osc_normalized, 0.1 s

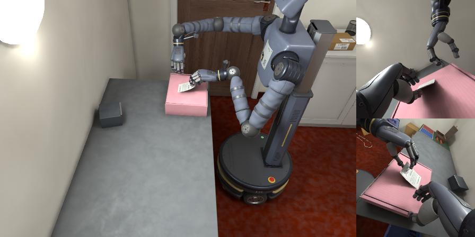R 555 -110 935, -15 -10 -98, 13 98 -12, 39, tips 15 20 124, 21 74 125, 4 74 125, -13 75 122, -28 77 109. L 484 21 936, 61 -9 -79, -79 -8 -61, 18, tips 15 -31 124, 21 -63 125, 4 -63 125, -13 -64 122, -27 -66 109. Base. Camera 518 1270 1879, 3 -71 -70, -100 -5 1

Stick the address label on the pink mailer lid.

[0.000, 0.000, 0.000, 0.000, 0.000, 0.000, 0.18, 0.000, 0.000, 0.000, 0.000, 0.000, 0.000, 0.000, 0.000, 0.000, 0.000, 0.000, 0.000, 0.000, 0.000, 0.000, -0.003, 0.000, -0.022, 0.004, 0.035, 0.000, 0.63, 0.000, 0.000, 0.000, 0.000, 0.000, 0.000, 0.000, 0.000, 0.000, 0.000, 0.000, 0.000, 0.000, 0.000, 0.000, 0.000, 0.000, 0.000]
